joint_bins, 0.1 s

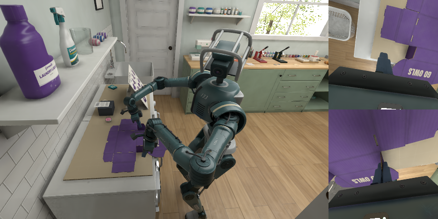R joints 79 23 -88 73 94 -95 49, 485 -114 907, -29 1 -96, 2 -100 -1, 2. L joints 88 56 -91 119 74 -81 65, 448 216 977, 26 0 -96, 1 -100 1, 0. Torso joints 419. Base. Camera 415 829 1671, -9 -83 -55, -100 8 4

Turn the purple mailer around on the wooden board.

131 115 123 113 121 122 107 1 128 128 128 128 128 128 128 0 128 128 128 128
